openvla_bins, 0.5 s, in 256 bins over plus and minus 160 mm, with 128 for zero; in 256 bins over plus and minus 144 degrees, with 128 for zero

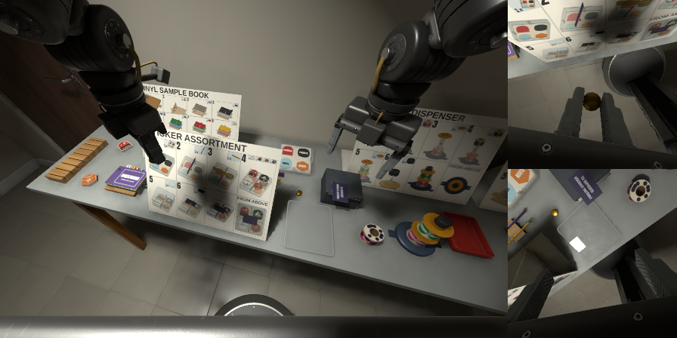R 220 -20 416, 0 64 76, 77 49 -41, 99. L -209 -31 405, 0 65 76, 77 49 -41, 21. Base. Head 0 50. Camera 617, 0 -64 -77

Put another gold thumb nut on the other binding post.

125 132 146 128 137 139 144 128 128 128 128 128 128 0 128 128 128 128 128
